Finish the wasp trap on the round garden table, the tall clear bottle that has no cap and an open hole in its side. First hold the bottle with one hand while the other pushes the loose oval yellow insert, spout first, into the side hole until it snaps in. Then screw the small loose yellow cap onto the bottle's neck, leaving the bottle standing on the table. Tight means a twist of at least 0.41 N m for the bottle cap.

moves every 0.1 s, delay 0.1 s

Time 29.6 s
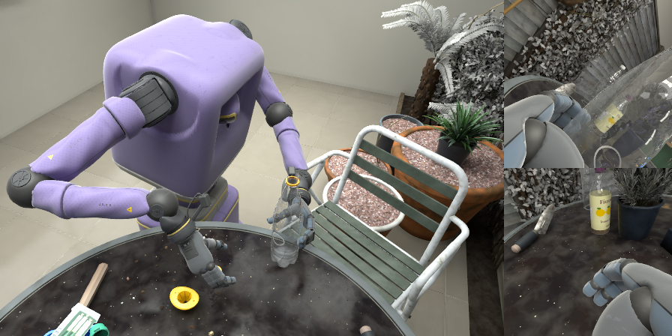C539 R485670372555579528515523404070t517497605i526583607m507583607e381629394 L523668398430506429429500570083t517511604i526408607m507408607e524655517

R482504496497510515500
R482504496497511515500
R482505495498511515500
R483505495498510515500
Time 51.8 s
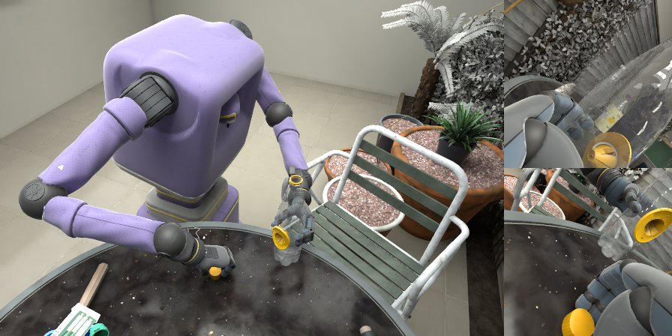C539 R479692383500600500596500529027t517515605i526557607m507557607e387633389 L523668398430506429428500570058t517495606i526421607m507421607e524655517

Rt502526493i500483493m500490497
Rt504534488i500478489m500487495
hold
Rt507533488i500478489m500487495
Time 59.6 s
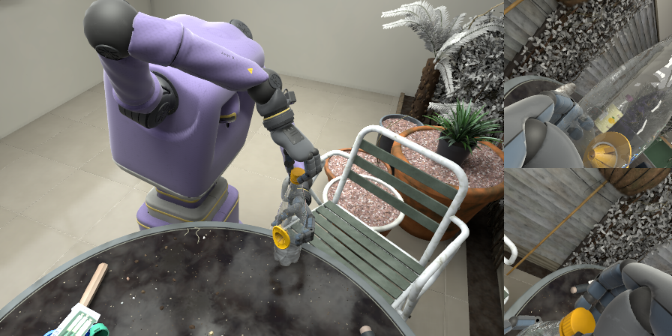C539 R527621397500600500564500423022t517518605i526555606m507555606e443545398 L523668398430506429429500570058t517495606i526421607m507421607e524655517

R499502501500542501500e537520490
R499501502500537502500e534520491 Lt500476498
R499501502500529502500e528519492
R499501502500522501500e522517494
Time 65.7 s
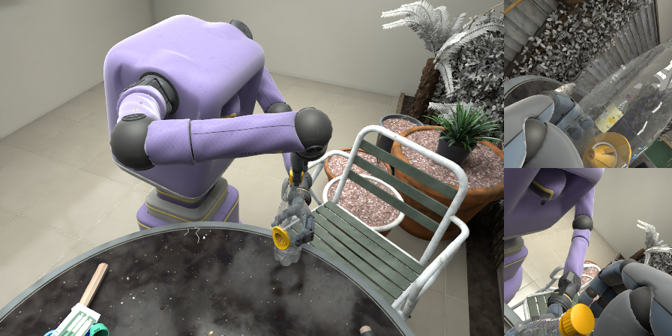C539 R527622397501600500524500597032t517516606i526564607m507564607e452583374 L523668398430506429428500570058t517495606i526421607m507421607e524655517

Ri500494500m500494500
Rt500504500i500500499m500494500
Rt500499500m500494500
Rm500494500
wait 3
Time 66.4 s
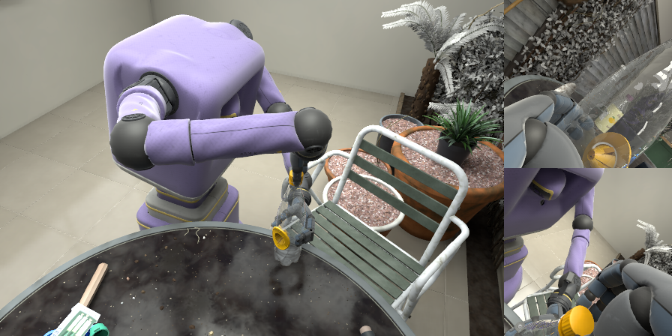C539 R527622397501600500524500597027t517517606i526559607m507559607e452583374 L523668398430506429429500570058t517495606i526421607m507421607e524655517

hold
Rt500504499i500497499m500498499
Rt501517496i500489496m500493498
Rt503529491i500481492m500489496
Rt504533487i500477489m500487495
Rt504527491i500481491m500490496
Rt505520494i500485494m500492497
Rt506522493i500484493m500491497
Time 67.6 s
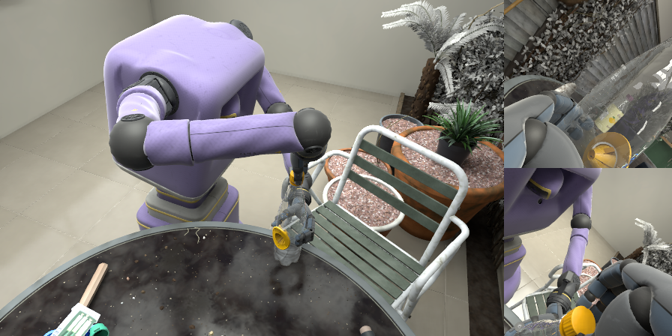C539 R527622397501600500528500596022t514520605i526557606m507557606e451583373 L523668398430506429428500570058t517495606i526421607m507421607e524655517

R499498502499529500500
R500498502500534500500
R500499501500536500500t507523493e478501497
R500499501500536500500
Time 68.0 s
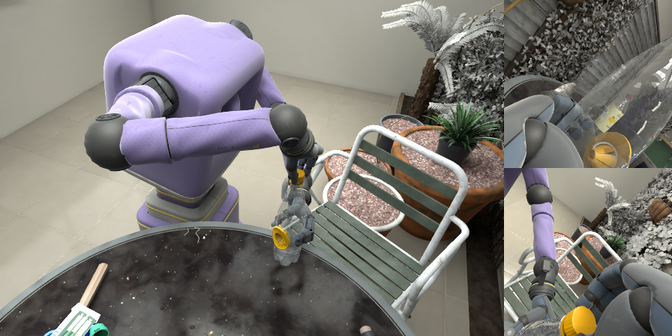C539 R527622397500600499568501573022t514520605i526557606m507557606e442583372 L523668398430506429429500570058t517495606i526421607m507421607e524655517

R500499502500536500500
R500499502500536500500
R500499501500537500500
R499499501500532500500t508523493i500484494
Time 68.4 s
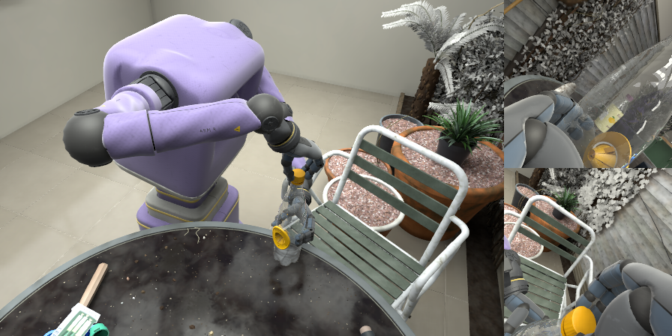C539 R527622397500600499596500527022t514520605i526557606m507557606e434581372 L523668398430506429429500570058t517495606i526421607m507421607e524655517

R499499501500521500500e501495502
R500499501500512500500
R500499501500508500500
R500499501500508500500t508527491i500482492m500490496
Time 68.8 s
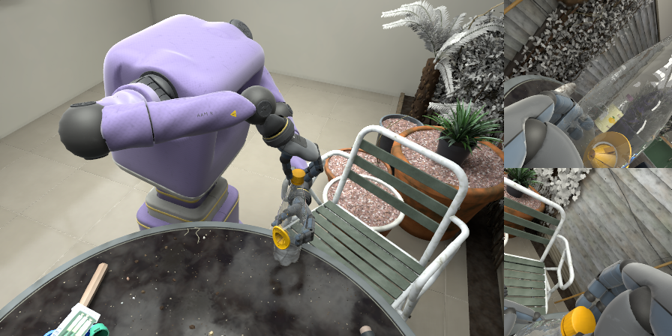C539 R527622397500600499600500498022t515520605i526557606m507557606e433578373 L523668398430506429429500570058t517495606i526421607m507421607e524655517

R500499501500508500500t508530489i500480491m500489496
R499499501500508500500t509532487i500478490m500488495
R499498501500499500500 L499498502500500500500
Rt510532487
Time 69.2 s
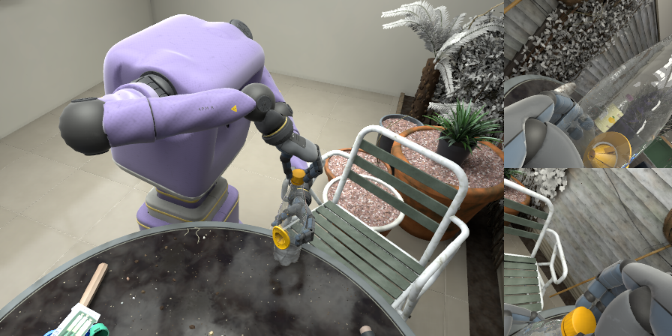C539 R527622397500600499599500488021t514520605i526557606m507557606e433576374 L523668398430506429429500570058t517495606i526421607m507421607e524655517

R500499501 L500498501
hold
hold
R499499502500503500500
R499499501500506500500
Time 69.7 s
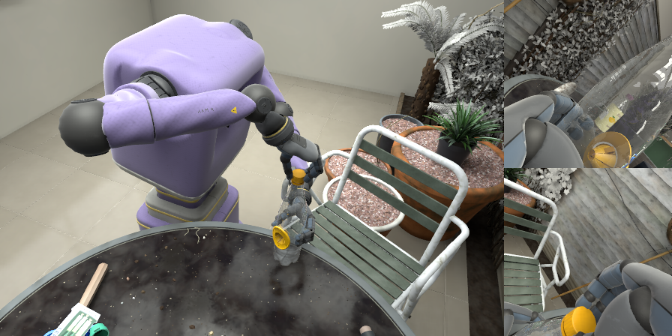C539 R527622397500600499600500492021t515520605i526557606m507557606e433576374 L523668398430506429429499570058t517495606i526421607m507421607e524654517

R500498501500508500500
R500498501499508500500
R500499501499507500500
R499499501500507500500t512532487m500488495
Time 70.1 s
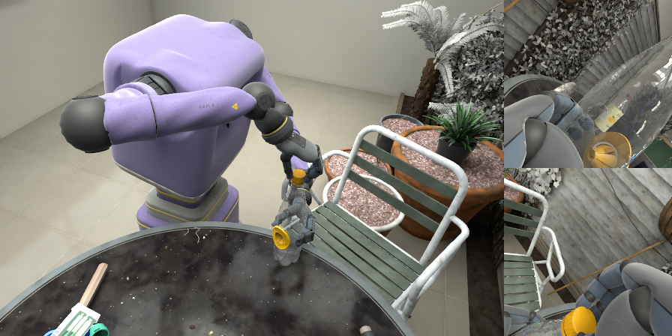C539 R527622397500600499598500482021t514520605i526557606m507557606e434575374 L523668398430506429429499570058t517495606i526421607m507421607e524654517

R499499501500508500500
R500499501500508500500
R500499502500508500500
R499499501499508500500
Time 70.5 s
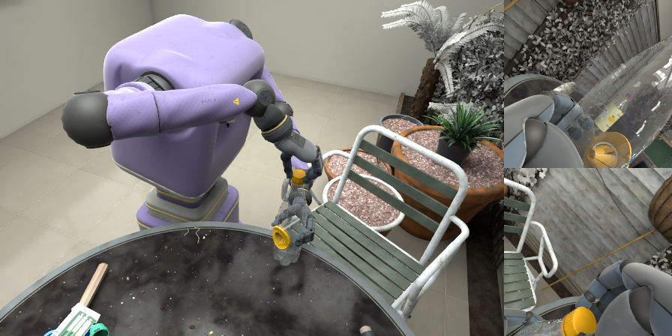C539 R527622397500600499596500471021t513520605i526557606m507557606e435573375 L523668398430506429429499571058t517495606i526421607m507421607e524654517

R499499501499506500500t514532487i500479490
R499499501500504500500
R500499501500503500500
R500499501500503500500
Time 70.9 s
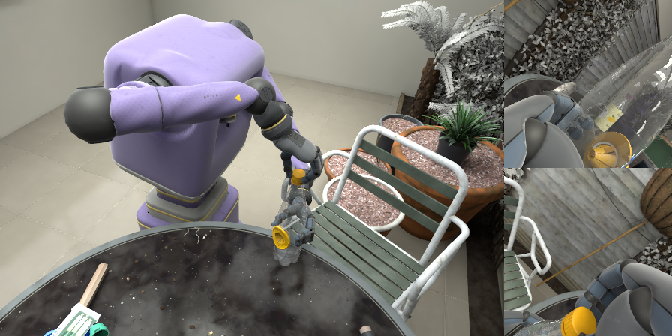C539 R527622397500600499593500464021t512521605i526556606m507556606e436572376 L523668398430506429429499571058t517495606i526421607m507421607e524654517

R500499501500503500500t516532486
R499499501500503500500
R499499501500503500500
R499499501499503500500 Lt499476498
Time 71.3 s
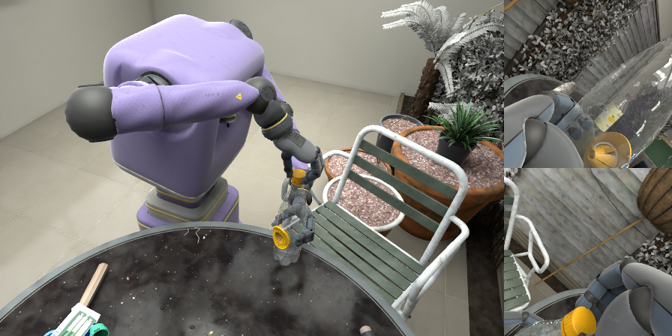C539 R527622397499600499592500460020t513521605i526556606m507556606e436571376 L523668398429506429429499571058t517495606i526421607m507421607e524654517

R500499501499503500500
R500499502500503500500
R499499501500504500500t517533486
R499499501500504500500
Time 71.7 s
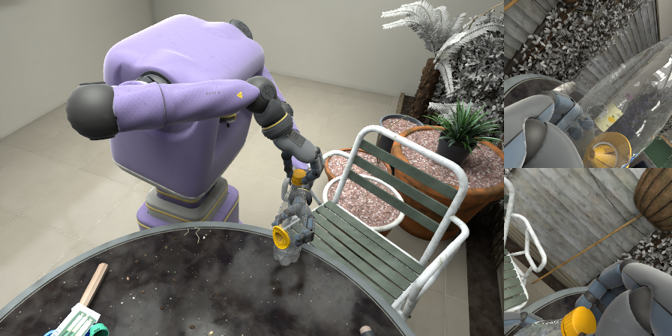C539 R527622397499600499591500458020t512521605i526556606m507556606e437570377 L523668398429506429429499571058t517495606i526421607m507421607e524654517

R500499501500503500500
R500499501500503500500
R499499501500504500500t518533486m500488495
R499499501500504500500
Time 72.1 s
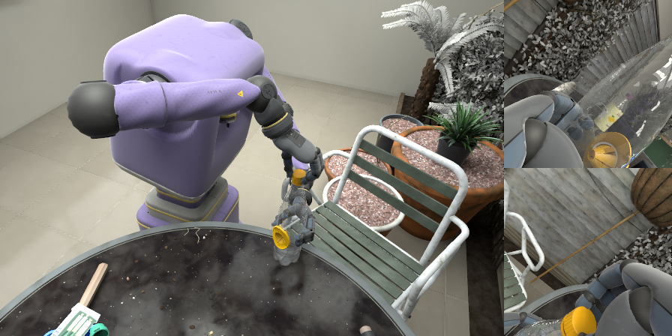C539 R527622397499600499589500454020t512521605i526556606m507556606e437570377 L523668398429506430429499571058t517495606i526421607m507421607e525654517

R500499501499503500500
R500499501499503500500
R499499501500503500500
hold
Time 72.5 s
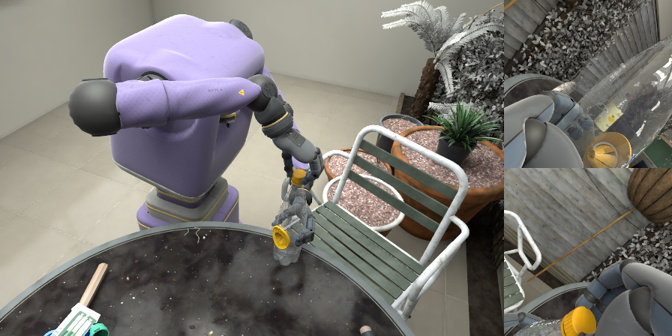C539 R527622397499600499587500451020t513521605i526556606m507556606e438569377 L523668398429506430429499571058t517495606i526421607m507421607e525654517

hold
hold
R500499502500503500500
R500499501500505500500
R500499501499505500500
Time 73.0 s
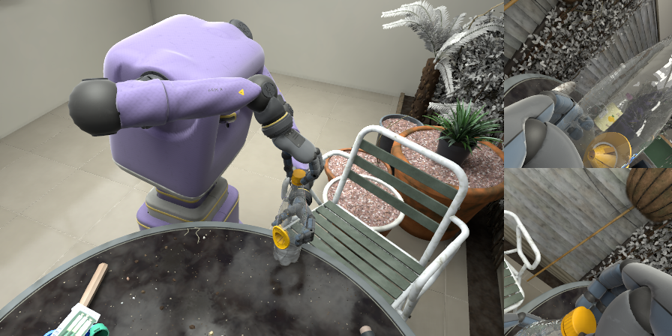C539 R527622397499600499587500450020t512521605i526556606m507556606e438569377 L523668398429506430430499571058t517495606i526421607m507421607e525654517

R499499501499505500500
hold
hold
hold
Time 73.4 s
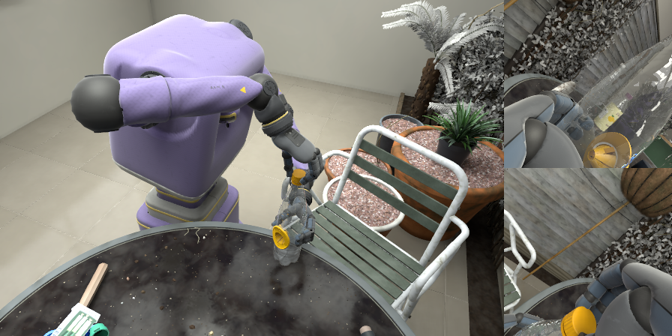C539 R527622397499600499584500446020t512521605i526556606m507556606e439568378 L523668398429506430430499571058t517495606i526421607m507421607e525654517

R500499501500503500500
R500499501500505500500e506501500
R500499501500506500500
R499499501500505500500
R499499501
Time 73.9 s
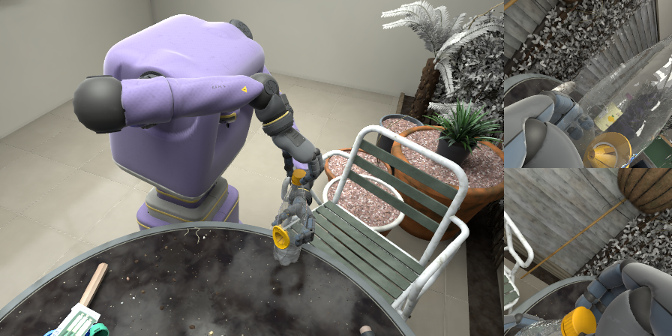C539 R527622397499600499582500442020t512521605i526556606m507556606e439568378 L523668398429506430430499571058t517495606i526421607m507421607e525654517

hold
R500499501500502500500
hold
Lt498482499i500515499m500507500
Lt499494500i500505500m500502500
Lt500501500i500499500m500499500
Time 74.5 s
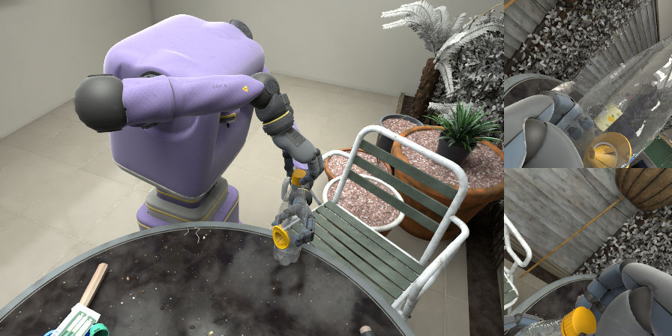C539 R527622397499600499581500441020t512521605i526556606m507556606e440568378 L523668398429506430430499571059t517495606i526420607m507420607e525654517

Lt500503500i500497500m500497500
Lt501504501i500495500m500495500
Rt516534486i500480491m500489496 Lt501513499i500488500m500489500
Lt501514497i500488499m500488499
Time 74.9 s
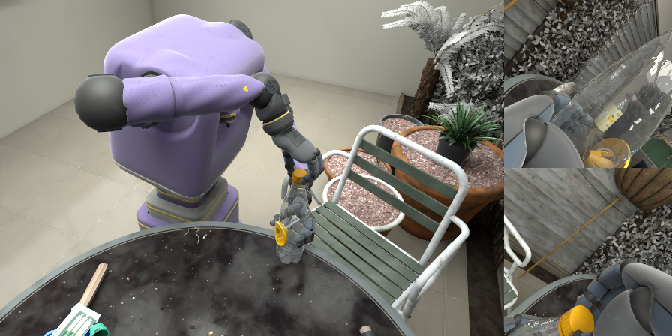C539 R527621397499600499580500441022t520519606i526557606m507557606e440568378 L523668398429506429429499571070t517501606i526415607m507415607e524654517

Lt500513496i500490499
Rt503533487i500479490 Lt500505498i500497499m500498499
Rt499532487 Li500502500m500502500
Rt497532488 Lt499498501
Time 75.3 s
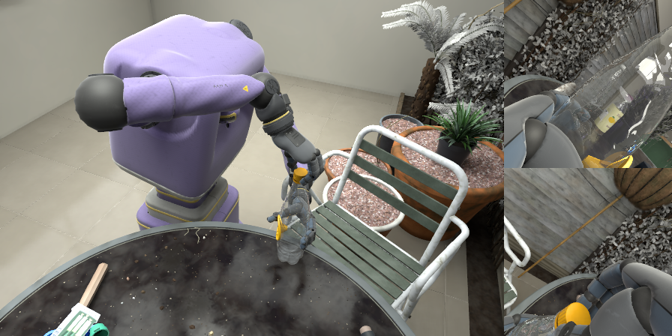C539 R527622397499600499580500440023t531519605i526557606m507557606e440568378 L523668398430506429429500570083t517514603i526405606m507405606e524655517

Lt499498501
Rt496532488 Lt501498501
Lt500497501
Rt496533487
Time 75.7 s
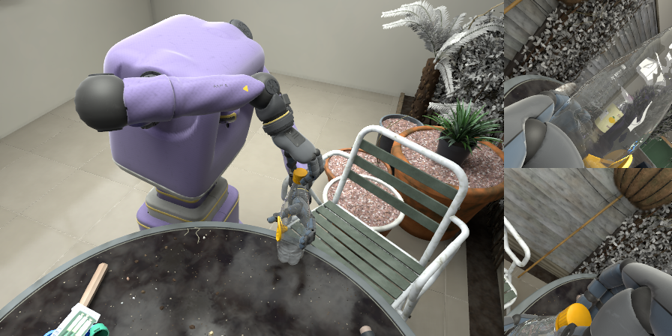C539 R527622397499600499580500440023t528519605i526557606m507557606e440568378 L523668398430506429429500570083t517512604i526408606m507408606e524655517

Lt499499500
hold
hold
hold
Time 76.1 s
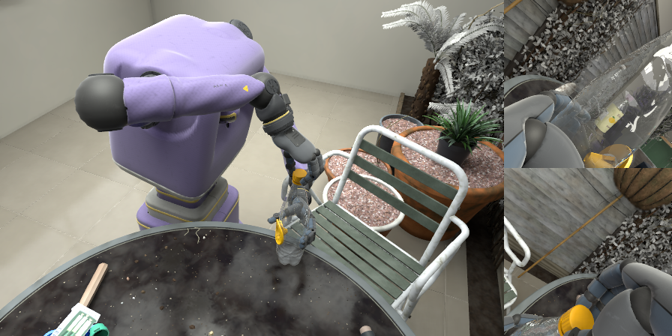C539 R527622397499600499580500440022t521519606i526557606m507557606e440568378 L523668398430506429429500570083t517511604i526408606m507408606e524655517

hold
hold
hold
hold
Rt503532487
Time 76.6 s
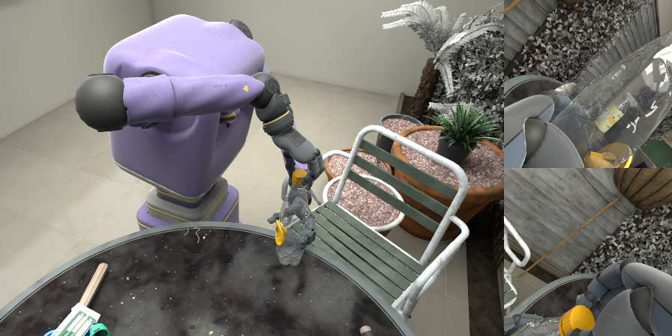C539 R527622397499600499580500440022t520520606i526557606m507557606e440568378 L523668398430506429429500570083t517511604i526408606m507408606e524655517

hold
hold
R497494499500501500500 L505498508
R494489495 L512498514
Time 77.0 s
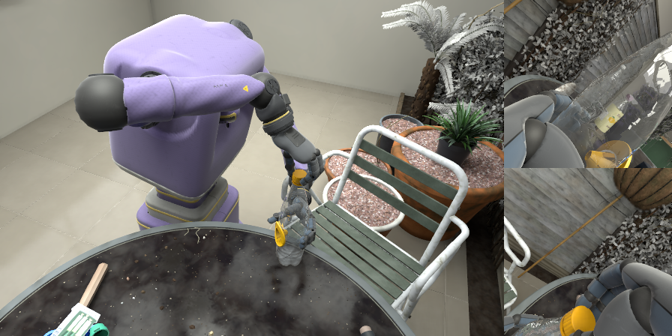C539 R527621397499600499580500440022t517520605i526557606m507557606e440568378 L523668398430506429429500570083t517511604i526408606m507408606e524655517

R492486487500502500500 L518498520500501500500
R491487479499503500500 L520497523
R492491471499504500500 L522494523
R493496465500504500500 L521490523500501500500
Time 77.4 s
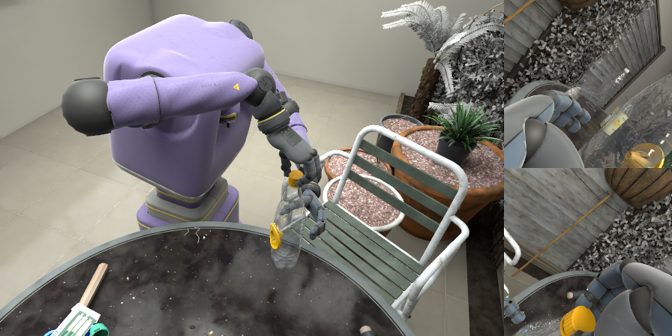C539 R524617389499600499578500437022t517520605i526557606m507557606e435569377 L531668407430507429429499571083t516511604i526408606m507408606e531655525

R493498462500504500500 L521488523
R493498462500505500500 L520486522
R494498463499505500500 L520484522
R494498463499504500500 L519484521
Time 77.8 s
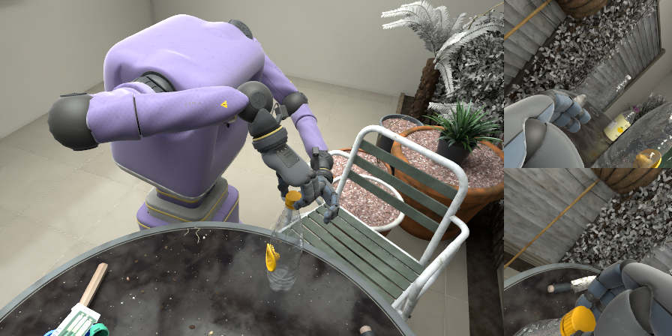C539 R521617372499600500573501432022t517520605i526557606m507557606e429574375 L541663416429507430430499571083t516511604i526408606m507408606e539653534

R494498463500505500500 L516486518
R494498463500505500500e497511496 L512489514
R494500465499504500500e500508497 L507493508
R494503471499503500500e501505498
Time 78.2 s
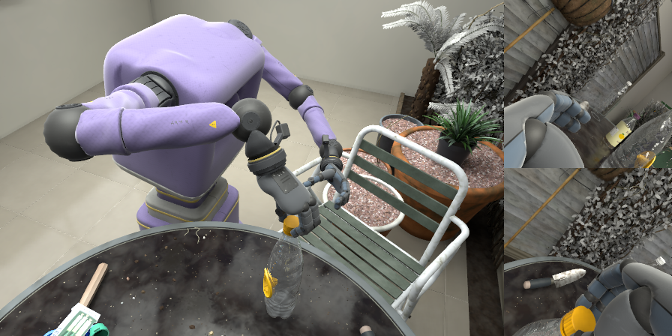C539 R518617354499600500568501427022t517520605i526557606m507557606e426579373 L548658423429507430430499571083t516511604i526408606m507408606e545650541

R497505484
R499508496500501499500
R499505501
hold
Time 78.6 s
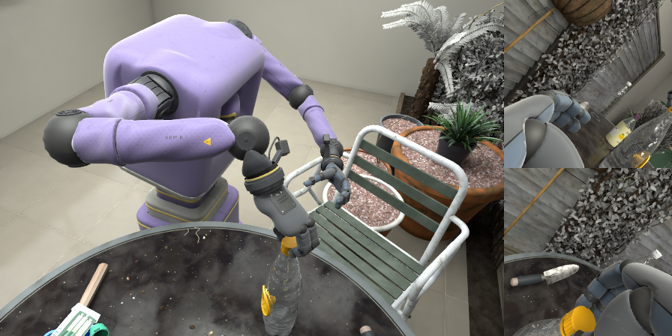C539 R517620348499600500566500425022t517520605i526557606m507557606e426581372 L548658423429507430430499571083t516511604i526408606m507408606e545650542

hold
hold
R500499502
R500501502
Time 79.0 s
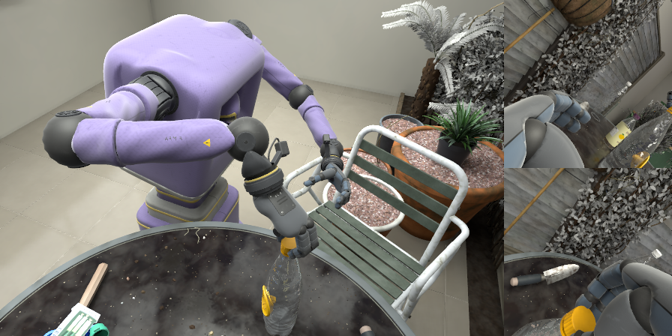C539 R517620348499600500566500425022t517520605i526557606m507557606e425582372 L548658423429507430430499571083t516511604i526408606m507408606e545650542

R499502501m500487495
R499503501
R499503502
R499498502
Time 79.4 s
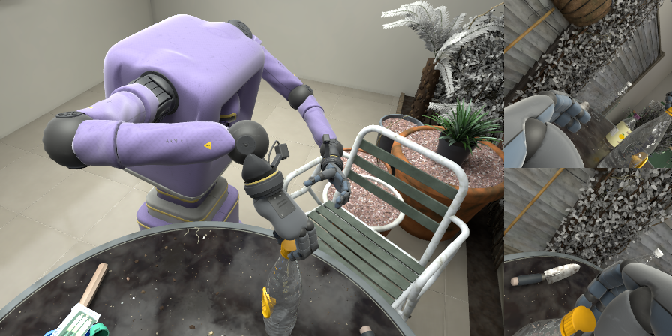C539 R517622348500600499566500425022t517520605i526557606m507557606e425582372 L548658423429507430430499571083t516511604i526408606m507408606e545650542

hold
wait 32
Rt503517496i500489497m500493498
Rt500499500i500499500m500499500
Rt500498500i500502500m500502500
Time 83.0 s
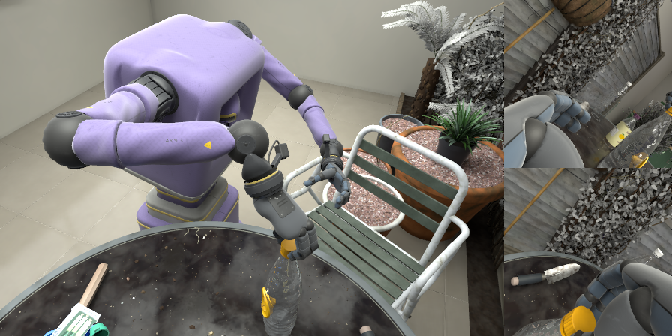C539 R517622348499600500566500425022t516520605i526557607m507557606e425582372 L548658423429507430430499571083t516511604i526408606m507408606e545650542

Rt500497500i500504500m500504500
Rt501492500i500511500m500510500
Rt501479499i500524499m500519500
Rt501482499i500520499m500519499
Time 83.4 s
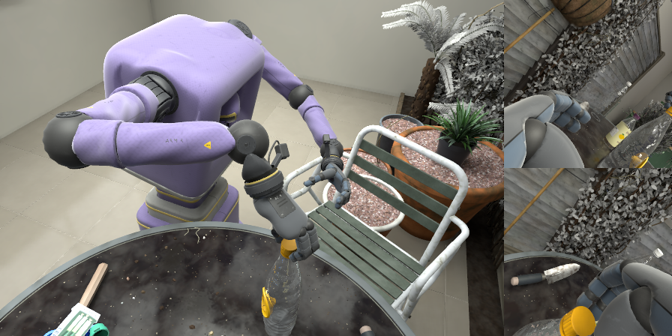C539 R517622348499600500566500425032t516515606i526562607m507562607e425582372 L548658423429507430430499571083t516511604i526408606m507408606e545650542

Rt500489499i500513499m500512499
Rm500504500
Ri500501500
Rt500501500
hold
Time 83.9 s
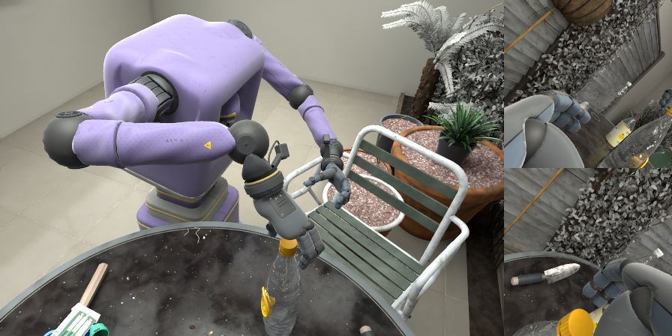C539 R517622348499600500566500425066t517500605i526581606m507581606e425582372 L548658423429507430430499571083t516511604i526408606m507408606e545650542

hold
Rt500500501
R499495502
R498489502
R497481504
R495476506
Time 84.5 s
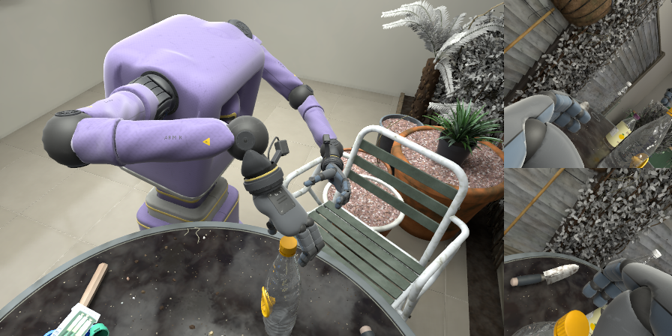C539 R517619348499600500566500425066t516499606i526581606m507581606e425581372 L548658423429507430430499571083t516511604i526408606m507408606e545650542

R490476512
R482481522
R475485529
R473488530499500501500
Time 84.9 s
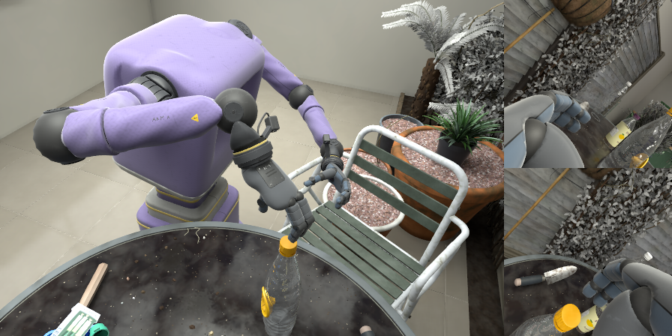C539 R511610355500600500566500425066t516499606i526581606m507581606e421580373 L548658423429507430430499571083t516511604i526408606m507408606e545650542

R475490529
R479493524
R486495516
R494497508
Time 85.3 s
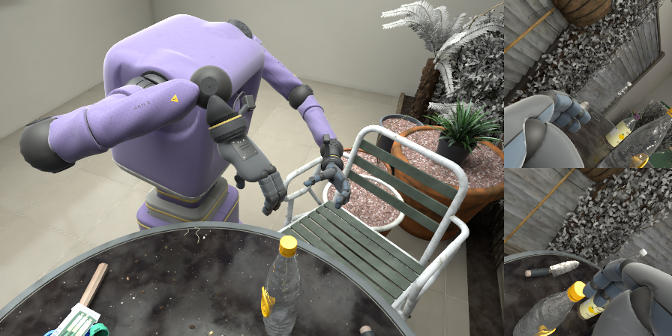C539 R502607366499600499566500425066t516499606i526581606m507581606e414585373 L548658423429507430430499571083t516511604i526408606m507408606e545650542

hold
hold
hold
hold
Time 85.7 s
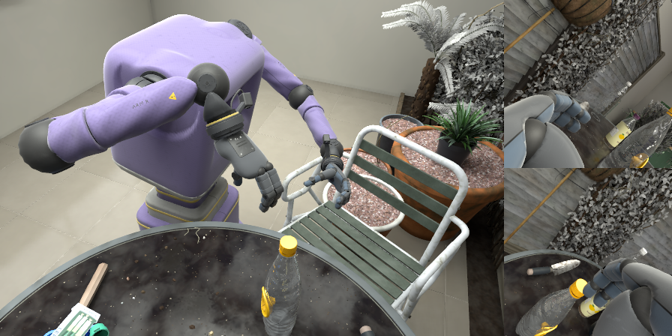C539 R501607367499600499566500425066t516499606i526581606m507581606e414586373 L548658423429507430430499571083t516511604i526408606m507408606e545650542

hold
hold
hold
hold
